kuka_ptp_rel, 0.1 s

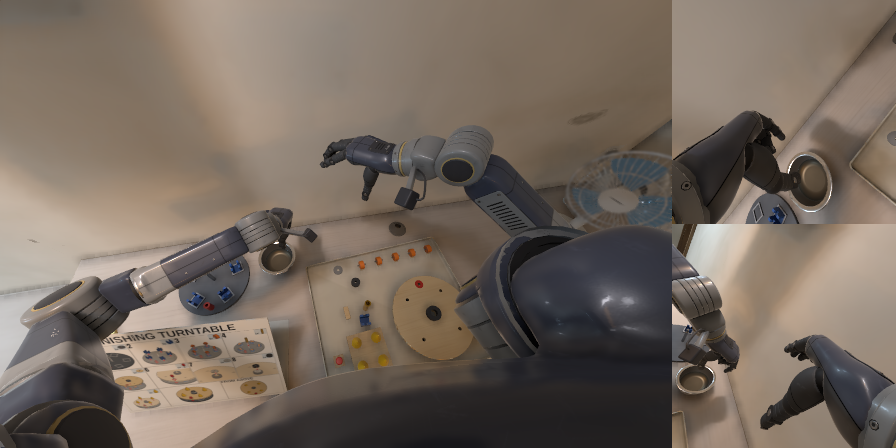R joints 79 63 -75 129 73 -56 3, 432 -149 421, 32 27 -91, 70 58 42, 96, tips 15 -12 123, 21 106 124, 4 106 125, -13 107 122, -28 104 102. L joints 29 58 -98 100 24 -70 55, 471 20 197, 4 9 -100, -92 38 0, 37, tips 15 -11 124, 15 -82 126, 7 -44 74, -10 -40 66, -21 -39 60. Torso joints 689. Base. Head -17 57. Camera 100 -22 786, 52 -16 -84, -30 -95 0

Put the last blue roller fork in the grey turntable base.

L: PTP_REL {A1 -6.00, A2 -1.71, A3 1.84, A4 -2.35, A5 -2.50, A6 -6.38, A7 7.31}
L: GRIP(37.1)
